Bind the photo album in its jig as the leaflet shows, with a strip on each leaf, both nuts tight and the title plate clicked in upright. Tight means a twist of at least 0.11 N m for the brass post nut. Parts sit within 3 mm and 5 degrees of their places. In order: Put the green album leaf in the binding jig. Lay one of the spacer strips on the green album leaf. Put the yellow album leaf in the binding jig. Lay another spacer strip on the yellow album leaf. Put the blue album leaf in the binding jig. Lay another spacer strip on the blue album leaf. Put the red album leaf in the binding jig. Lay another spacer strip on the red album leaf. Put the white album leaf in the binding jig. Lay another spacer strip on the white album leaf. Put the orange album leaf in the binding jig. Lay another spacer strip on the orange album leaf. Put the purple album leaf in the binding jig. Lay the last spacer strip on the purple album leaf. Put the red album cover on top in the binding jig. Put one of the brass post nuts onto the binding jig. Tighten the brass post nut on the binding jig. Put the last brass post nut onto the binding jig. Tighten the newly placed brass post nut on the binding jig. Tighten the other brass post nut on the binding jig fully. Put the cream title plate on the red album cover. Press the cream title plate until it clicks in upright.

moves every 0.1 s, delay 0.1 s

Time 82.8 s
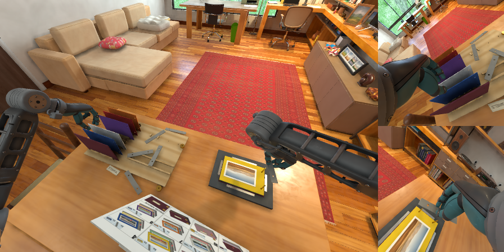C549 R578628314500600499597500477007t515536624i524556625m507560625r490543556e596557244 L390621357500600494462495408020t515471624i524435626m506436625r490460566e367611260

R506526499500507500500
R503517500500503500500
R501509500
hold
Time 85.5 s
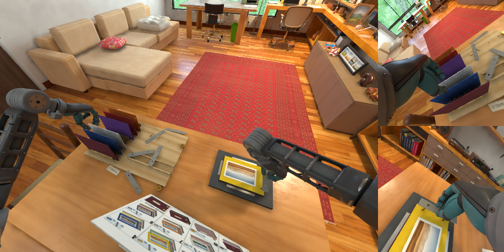C549 R582648313499600500591500459007t515536624i524556625m507560625r490543556e595568247 L390621357500600494462495408020t515471624i524435626m506436625r490460566e367611260

hold
hold
R500502501
R500504500
R499508500
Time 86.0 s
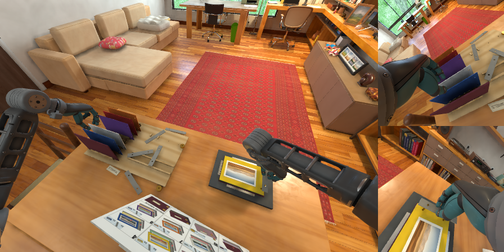C549 R582649313499600500591501459007t515536624i524556625m507560625r490543556e595569247 L390621357500600494462495408020t515471624i524435626m506436625r490460566e367611260

R500511500
R500513500
R500513499
R500511500
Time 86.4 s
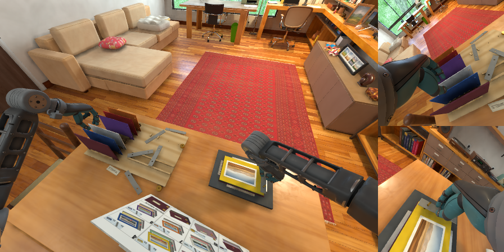C549 R582653313499600500591501459007t515536624i524556624m507560625r490543556e594571248 L390621357500600494462495408020t515471624i524435626m506436625r490460566e367611260

R500509500
R500506500
R500503500r500501500
R500501500t501503499i499500500m499498499r500500502
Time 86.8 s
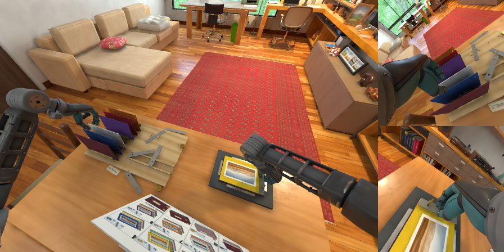C549 R581657313499600500591501459007t515536624i524556624m507560625r490543556e593573248 L390621357500600494462495408020t515471624i524435626m506436625r490460566e367611260

Rt500497500i500505501m500502500r500498506
Rt500493501i500509501m500505500r500498507
Rt500491501m500506500
Rt500494500r500499505
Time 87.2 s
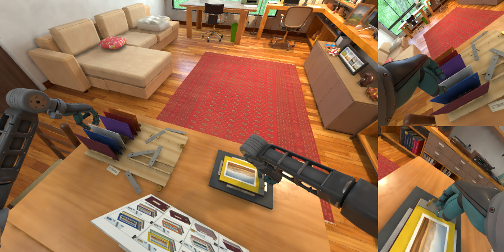C549 R581657313499600500591501459012t515534624i523561625m506561625r490541561e593573249 L390621357500600494462495408020t515471624i524435626m506436625r490460566e367611260

Rt500497500
hold
hold
R500499500
R500497500
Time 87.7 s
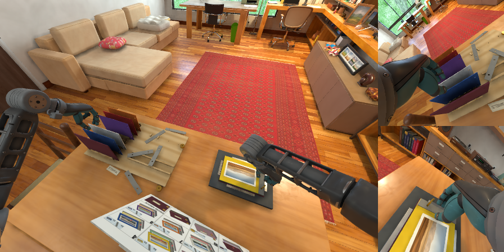C549 R581657313499600500591501459023t515528624i523565626m506566625r490540566e593573248 L390621357500600494462495408020t515471624i524435626m506436625r490460566e367611260

R500492500
R500486500
R500478500
R500473500
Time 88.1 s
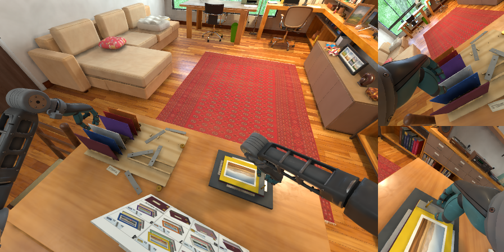C549 R581654313499600500591500459023t515528624i523565626m506566625r490540566e594571248 L390621357500600494462495408020t515471624i524435626m506436625r490460566e367611260

R501471500
R500473500
R500480500
R500487500
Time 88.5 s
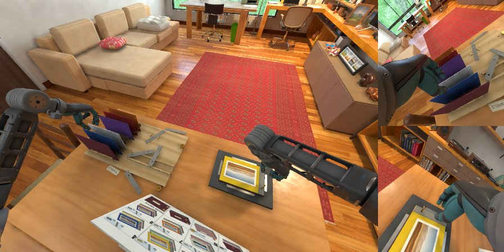C549 R582643313499600500591501459023t515528624i523565626m506566625r490540566e596566246 L390621357500600494462495408020t515471624i524435626m506436625r490460566e367611260

hold
R500498500
hold
hold
L500503500
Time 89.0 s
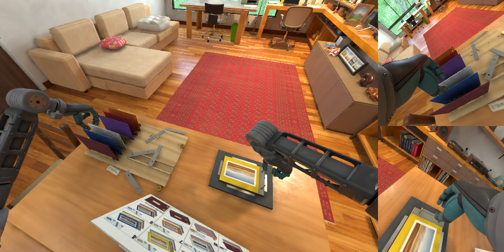C549 R582639313499600500591501459023t515528624i523565626m506566625r490540566e596564246 L390621357500600494462495408020t515471624i524435626m506436625r490460566e367611260

L499508499
L498515497500499500500
L497521496
L498523497501499499500
